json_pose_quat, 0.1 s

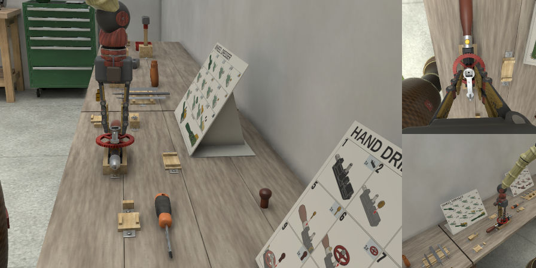R 498 131 882, -1 1 -100, 93 -36 -1, 30. Base. Camera 132 -909 1255, 49 80 -34, 86 -51 4
{"arm": {"position": [0.498, 0.131, 0.882], "rotation": [0.006, -0.824, -0.566, 0.002], "gripper": 0.030}, "base": [0.000, 0.000, 0.000]}

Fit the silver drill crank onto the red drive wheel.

{"arm": {"position": [0.497, 0.129, 0.881], "rotation": [0.005, -0.825, -0.566, 0.003], "gripper": 0.001}}
